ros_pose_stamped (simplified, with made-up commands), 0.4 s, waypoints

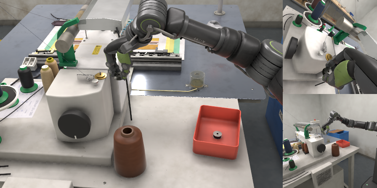R 542 -418 238, 0 0 -100, 82 -57 0, 17, tips 16 34 113, 25 68 113, 6 66 114, -12 47 56, -26 45 51. Camera 370 331 711, 12 -80 -58, -99 -12 -4
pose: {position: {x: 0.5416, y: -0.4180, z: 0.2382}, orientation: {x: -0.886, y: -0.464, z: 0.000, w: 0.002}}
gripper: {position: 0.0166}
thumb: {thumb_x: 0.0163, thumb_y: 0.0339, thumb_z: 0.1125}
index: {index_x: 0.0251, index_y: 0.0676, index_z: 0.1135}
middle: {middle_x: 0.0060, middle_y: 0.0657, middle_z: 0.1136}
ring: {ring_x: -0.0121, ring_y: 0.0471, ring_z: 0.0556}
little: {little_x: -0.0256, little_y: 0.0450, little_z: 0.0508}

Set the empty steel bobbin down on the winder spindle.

pose: {position: {x: 0.5797, y: -0.4371, z: 0.2461}, orientation: {x: -0.886, y: -0.463, z: -0.001, w: -0.001}}
gripper: {position: 0.0019}
thumb: {thumb_x: 0.0183, thumb_y: 0.0519, thumb_z: 0.1055}
index: {index_x: 0.0237, index_y: 0.0555, index_z: 0.1116}
middle: {middle_x: 0.0060, middle_y: 0.0601, middle_z: 0.1117}
ring: {ring_x: -0.0121, ring_y: 0.0481, ring_z: 0.0547}
little: {little_x: -0.0254, little_y: 0.0451, little_z: 0.0509}
